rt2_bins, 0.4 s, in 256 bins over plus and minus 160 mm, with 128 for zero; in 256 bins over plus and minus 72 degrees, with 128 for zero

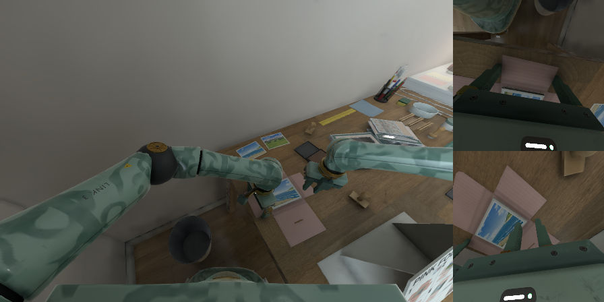R 411 -316 64, 0 3 -100, -32 -95 -3, 28. L 382 -117 12, 0 0 -100, 93 36 0, 105. Base. Head 0 50. Camera 155 0 588, 64 0 -77, 0 -100 0

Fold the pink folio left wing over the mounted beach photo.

0 128 128 128 128 128 128 191 149 136 128 128 128 106 16 128 128 128 128 128
